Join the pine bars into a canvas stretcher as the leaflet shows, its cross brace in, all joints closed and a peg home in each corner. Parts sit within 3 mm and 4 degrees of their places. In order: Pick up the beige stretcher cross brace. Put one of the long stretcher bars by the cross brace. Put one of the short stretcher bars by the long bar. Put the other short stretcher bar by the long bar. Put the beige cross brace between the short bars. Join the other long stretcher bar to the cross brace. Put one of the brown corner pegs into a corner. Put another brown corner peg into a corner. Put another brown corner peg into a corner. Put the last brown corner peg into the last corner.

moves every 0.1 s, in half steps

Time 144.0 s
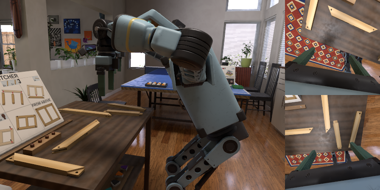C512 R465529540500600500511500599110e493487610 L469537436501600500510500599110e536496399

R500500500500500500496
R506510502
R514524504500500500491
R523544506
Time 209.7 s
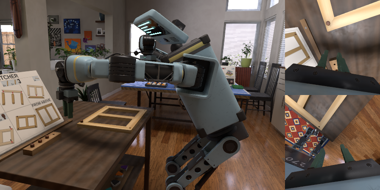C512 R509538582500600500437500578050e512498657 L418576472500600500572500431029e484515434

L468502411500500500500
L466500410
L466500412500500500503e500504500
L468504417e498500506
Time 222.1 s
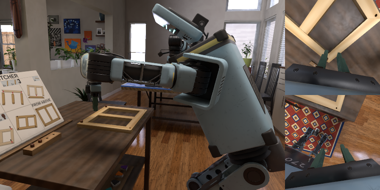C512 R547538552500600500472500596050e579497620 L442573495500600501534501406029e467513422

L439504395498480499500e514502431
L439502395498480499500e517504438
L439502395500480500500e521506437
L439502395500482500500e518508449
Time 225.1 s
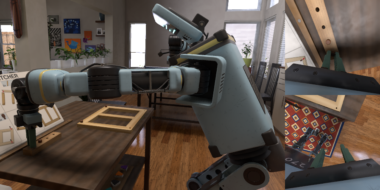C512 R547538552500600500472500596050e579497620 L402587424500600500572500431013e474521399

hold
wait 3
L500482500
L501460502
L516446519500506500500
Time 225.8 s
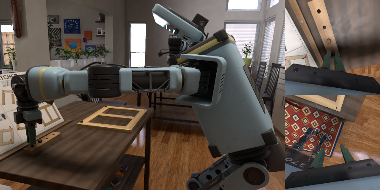C512 R547538552500600500472500596050e579497620 L402583425500600500572500431013e474520399

L535444540500514500500
L555464566500524500500e509480482
L570488587500530500500e508486486
L574500594500532500500e503494495
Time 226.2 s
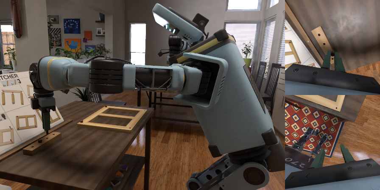C512 R547538552500600500472500596050e579497620 L413575439499600500560500420013e477516394

L576502595501534498500e497496505
L577500597501534498500
L578502595501534498500
L576502595500534500500
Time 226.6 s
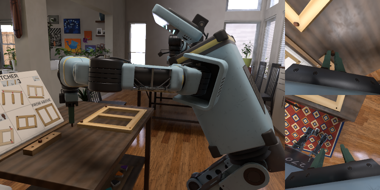C512 R547538552500600500472500596050e579497620 L430575460500600500537500407013e475515397

L577502597500534500500e481492540
L577500597501532498500e478486552
L578500595501532498500
L576502595500532500500
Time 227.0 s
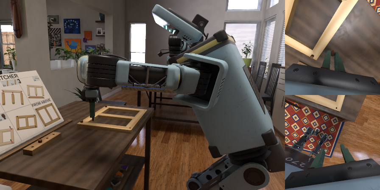C512 R547538552500600500472500596050e579498620 L448576481500600500512500401013e471513408

L576500595500534500500
L578500595500534500500e482490582
L576500595500532500500e486488590
L576500595500532500500e490496591
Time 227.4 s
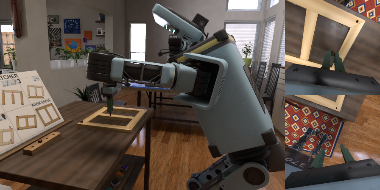C512 R547538552500600500472500596050e579497620 L465575502499600499487499401013e467512426

L578502595501534498500e496498594
L578500595501534498500e502498600
L576498595500532500500e509502604
L576500595500532500500e517504606
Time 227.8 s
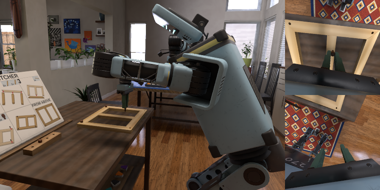C512 R547538552500600500472500596050e579497620 L482576523500600499462499408013e467512448

L576500595502534501500e524500602
L578502593502534501500e533502602
L577500593502532501500e540506600
L569508583500528500500e544508592
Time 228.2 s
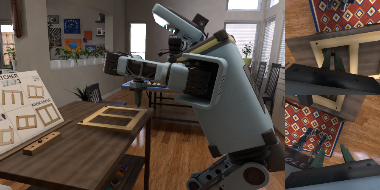C512 R547538552500600500472500596050e579497620 L499576544500600500440500420013e474512472

L556516569500524500500e539512571
L532526542502514499500e524516542
L512532518502506499500
L501524502
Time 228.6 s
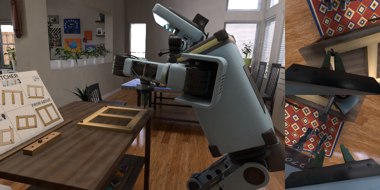C512 R547538552500600500472500596050e579497620 L507581554500600500430500428013e480516483

hold
hold
hold
L497502503
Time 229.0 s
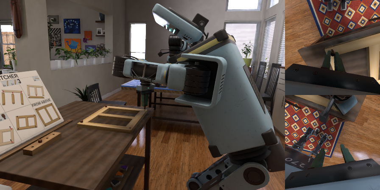C512 R547538552500600500472500596050e579497620 L507582554500600500430500428013e480516483

L495506505
L497508503
L499510502
L500512500
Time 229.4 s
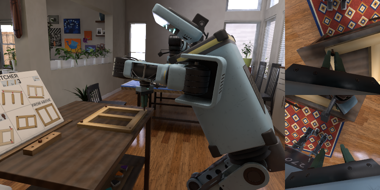C512 R547538552500600500472500596050e579497620 L506584555500600500430500428013e480517483

L500512500
L500510500
L498512499
L500512500
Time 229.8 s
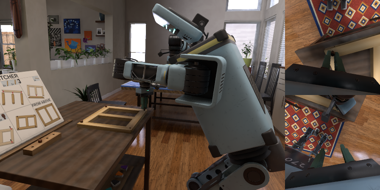C512 R547538552500600500472500596050e579497620 L506586555500600500430501428013e480519483

L498512499
L498512499
L500508500
hold
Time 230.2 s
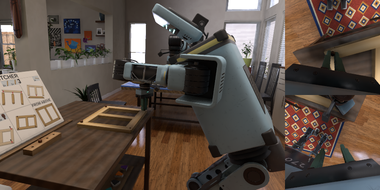C512 R547538552500600500472500596050e579497620 L506588555500600500430500428013e480520483

L500502500
hold
hold
L500500500
L500498500500500500513
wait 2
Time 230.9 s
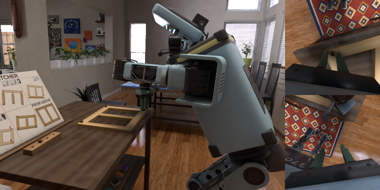C512 R547538552500600500472500596050e579497620 L506588555500600500430500428026e480520483

hold
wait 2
L500480500
L499458498
L486444482500496500500
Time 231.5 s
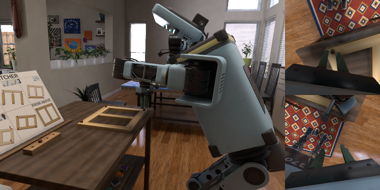C512 R547538552500600500472500596050e579497620 L506584555500600500430500428026e480518483

L469442463500490500500e476460456
L445462436500484500500e464468432
L426488414498478499500e456490410
L418500404498476499500e458498400
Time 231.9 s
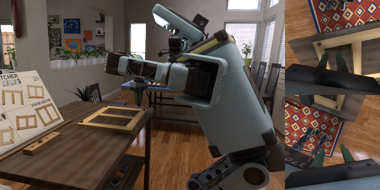C512 R547538552500600500472500596050e579497620 L495575541500600500440500420026e473512468

L418498405500476500503e466498396
L420500404500476500500e474500396
L420502404498476499500e482498396
L418498405500476500500
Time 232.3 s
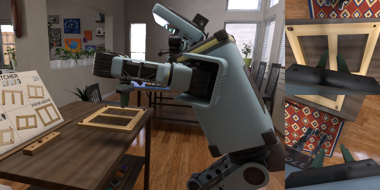C512 R547538552500600500472500596050e579497620 L477575520500600500455500410029e467512444

L420500404500476500500
L420500404498476499500
L418498405498476499500e509500413
L418498405499476502500e513496419
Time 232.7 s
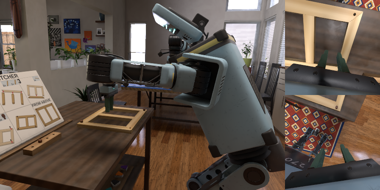C512 R547538552500600500472500596050e579497620 L459575499500600500473500404029e467513423

L420500404499476502500
L420500404500478500500
L418500404500476500500
L418500404498476499500e517500453
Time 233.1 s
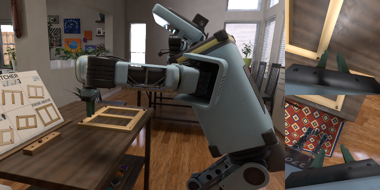C512 R547538552500600500472500596050e579497620 L441575477500600500491500400029e471515407

L420500406498476499500
L420498406499476502500
L420498404499476502500
L420500404500476500500
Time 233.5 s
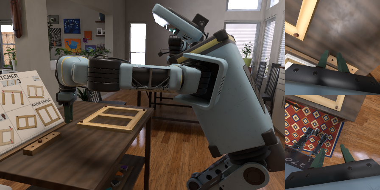C512 R547538552500600500472500596050e579497620 L423575456500600500509500400029e474516399

L422502407500478500503e504502493
L428502414500478500500e499498504
L437504427499482502500e493502512
L460520454499488502500
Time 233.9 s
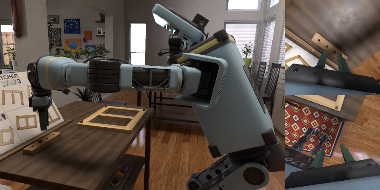C512 R547538552500600500472500596050e579497620 L407576437500600500525500403032e474516399

L482530483
L494520498
hold
L500500500
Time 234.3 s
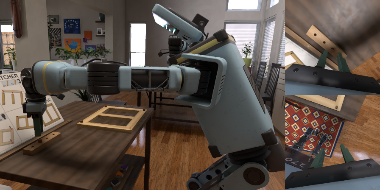C512 R547538552500600500472500596050e579497620 L405580434500600500528500404032e474518400

hold
L500504500
L498518499
L498532499
